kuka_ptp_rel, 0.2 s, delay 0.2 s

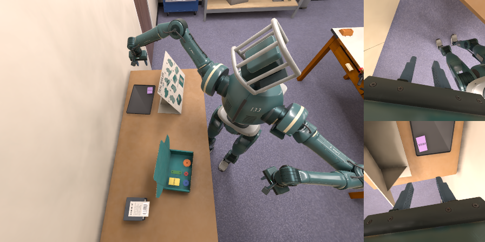R joints 3 132 -62 75 -43 63 -92, 148 -747 310, -20 -17 -96, 67 -74 0, 51. L joints 74 83 -65 136 -85 97 23, 302 309 256, 0 0 -100, -50 -87 0, 36. Torso joints 506. Base. Camera 638 69 1135, -34 -32 -88, -64 76 -3

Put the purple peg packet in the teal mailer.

R: PTP_REL {A1 -1.29, A2 -3.53, A3 -0.93, A4 1.79, A5 -1.91, A6 -5.28, A7 2.73}
L: PTP_REL {A1 -0.08, A2 0.30, A3 -0.03, A4 0.01, A5 -0.01, A6 -0.20, A7 -0.28}
